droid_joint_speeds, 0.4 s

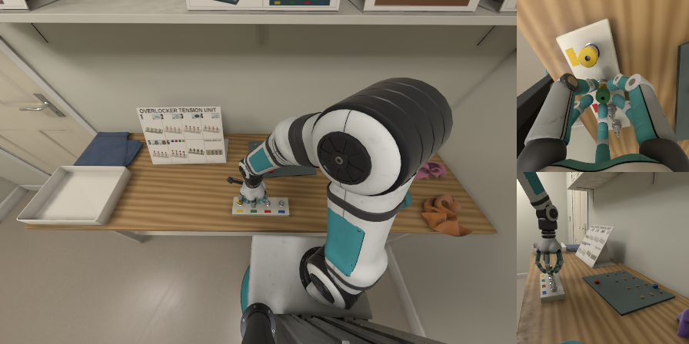R joints -38 13 135 0 32 107, 347 227 75, -1 0 -100, 36 -93 0, 33, tips 0 -24 146, 23 -8 146, 15 19 147, -15 20 147, -24 -8 147. Torso joints 668. Camera 13 192 782, 57 3 -82, 5 -100 0

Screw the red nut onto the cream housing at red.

[0.00, -0.12, -0.01, -0.01, 0.12, -0.10, 0.79, 0.000, 0.000, 0.000, 0.000, 0.000, 0.000, 0.000, 0.000, 0.000, 0.000, 0.000, 0.000, 0.003, 0.000, 0.000, 0.000]
